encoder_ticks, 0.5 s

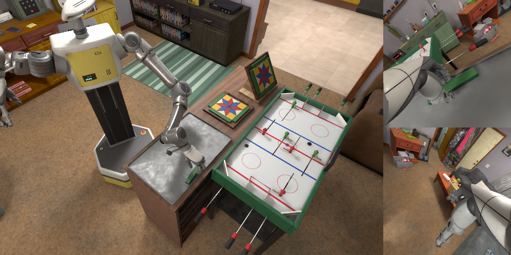R joints 90 115 -55 134 -85 89 -113, 376 -369 436, -1 0 -100, 91 -42 0, 104, tips 9 -10 133, 25 112 135, 7 113 135, -11 113 131. L joints 42 34 -46 81 16 -79 77, 756 281 32, 2 1 -100, -86 -51 -2, 32, tips 15 -27 134, 26 -75 135, 7 -75 135, -10 -43 71. Torso joints 747. Base. Camera 1293 -21 1129, -56 30 -77, 46 89 0
3075,3358,1428,3575,1080,3065,767,104,9,-10,133,25,112,135,7,113,135,-11,113,131,2528,2437,1519,2972,2232,1147,2921,32,15,-27,134,26,-75,135,7,-75,135,-10,-43,71,747,0,0,2048

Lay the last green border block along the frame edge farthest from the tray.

3075,3358,1428,3575,1080,3065,767,104,9,-10,133,25,112,135,7,113,135,-11,113,131,2528,2433,1518,2958,2231,1158,2920,32,15,-27,134,26,-75,135,7,-75,135,-11,-43,71,747,0,0,2048
